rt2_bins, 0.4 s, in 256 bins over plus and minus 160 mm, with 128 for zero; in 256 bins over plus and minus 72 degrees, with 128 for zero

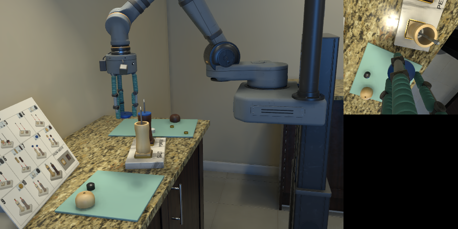R 522 183 215, 1 1 -100, -32 -95 -1, 50. Base. Camera 35 1196 512, 29 -92 -27, -96 -29 -4

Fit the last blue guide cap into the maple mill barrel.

0 112 74 163 128 128 128 174 128 128 128
